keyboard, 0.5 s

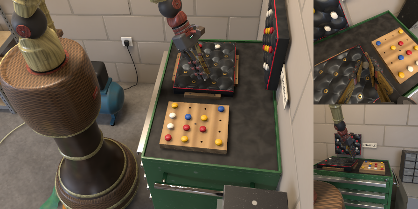R 91 817 889, 39 87 -31, -62 -1 -79, 22. Camera 899, -8 74 67, 99 11 0

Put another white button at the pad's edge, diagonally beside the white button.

> d64 f1 w97 q9 x22
